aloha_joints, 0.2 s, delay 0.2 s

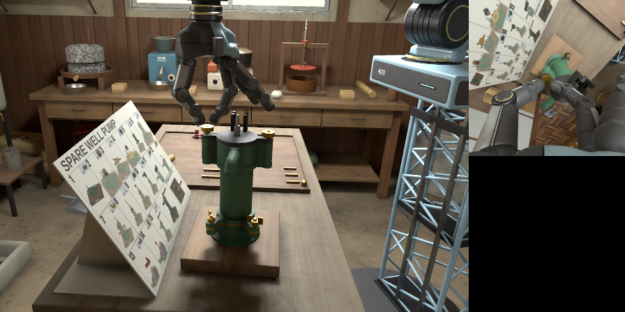R joints -9 39 15 91 -12 52 -164, 747 242 1180, 0 0 -100, -98 -22 0, 9, tips 0 -17 176, 30 125 157, 0 15 178, -30 125 157. Torso joints 707. Base. Camera 859 985 1392, -21 -90 -37, -98 21 2
[-0.157, 0.683, 0.265, 1.581, -0.212, 0.908, -2.865, 0.06, 0.000, -0.017, 0.176, 0.030, 0.125, 0.157, 0.000, 0.015, 0.178, -0.030, 0.125, 0.157, 0.707, 0.000, 0.000, 0.000]

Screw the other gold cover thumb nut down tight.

[-0.164, 0.693, 0.257, 1.591, -0.212, 0.888, -2.838, 0.06, 0.000, -0.018, 0.176, 0.030, 0.125, 0.157, 0.000, 0.015, 0.178, -0.030, 0.125, 0.157, 0.707, 0.000, 0.000, 0.000]
